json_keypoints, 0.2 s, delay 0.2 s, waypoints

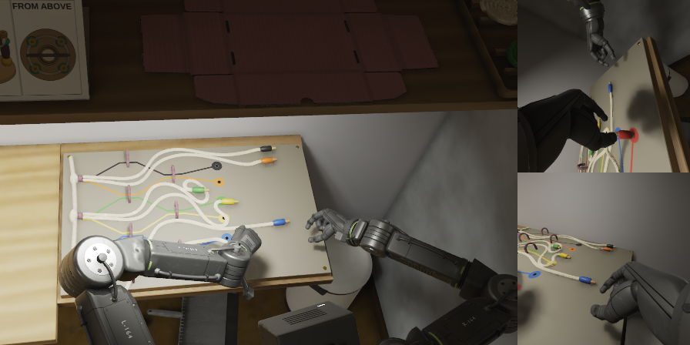R 485 -241 53, 8 56 -82, 99 -13 0, 13, tips 13 22 105, 13 58 105, 5 36 62, -8 34 55, -18 33 50. L 466 -47 81, 38 13 -91, -50 86 -8, 12, tips 13 -22 105, 13 -57 105, 5 -37 62, -8 -34 55, -18 -33 50. Base. Camera -134 275 1385, 50 -27 -82, -28 -95 14
{"right": {"points": [475.5, -308.3, 151.3, 468.5, -238.4, 52.6, 501.0, -242.8, 52.7], "thumb": [13.0, 21.5, 104.7], "index": [13.1, 57.5, 105.1], "middle": [5.1, 36.3, 62.1], "ring": [-8.1, 33.9, 55.0], "little": [-17.5, 33.1, 49.7]}, "left": {"points": [420.0, -62.6, 190.6, 457.7, -32.5, 79.6, 473.8, -60.6, 82.2], "thumb": [12.8, -21.6, 104.5], "index": [13.0, -56.9, 105.3], "middle": [5.4, -36.5, 62.2], "ring": [-8.2, -34.1, 55.3], "little": [-17.6, -33.2, 49.8]}, "base": [0.0, 0.0, 0.000]}

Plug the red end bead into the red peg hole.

{"right": {"points": [475.6, -308.1, 151.3, 468.3, -238.2, 52.6, 501.4, -242.6, 52.6], "thumb": [12.9, 21.6, 104.6], "index": [13.0, 56.5, 105.2], "middle": [4.7, 36.6, 61.8], "ring": [-8.2, 34.3, 54.7], "little": [-17.8, 33.7, 48.8]}, "left": {"points": [438.1, -62.8, 200.3, 456.3, -36.7, 83.4, 477.1, -62.2, 85.6], "thumb": [13.1, -20.0, 104.1], "index": [12.9, -57.0, 105.2], "middle": [5.4, -36.4, 62.1], "ring": [-8.3, -34.3, 55.0], "little": [-17.3, -33.3, 49.8]}, "base": [0.5, -0.2, 0.000]}
